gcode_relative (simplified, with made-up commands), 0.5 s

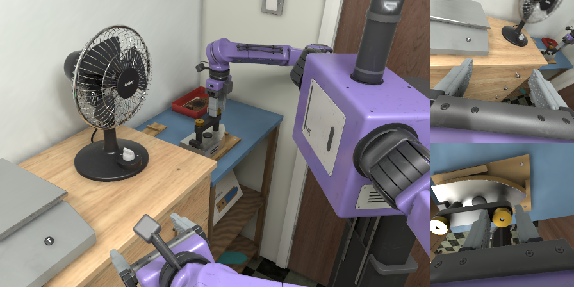R 285 -493 137, 0 0 -100, -63 -77 0, 42. L 511 301 321, 35 -87 -36, -87 -44 22, 94. Base. Camera 495 757 775, -14 -84 -52, -99 13 5

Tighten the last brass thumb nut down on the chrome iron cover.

T1 G91 G1 X0.0 Y0.0 Z0.0 A0.0 B0.0 C-1.9 S0.3
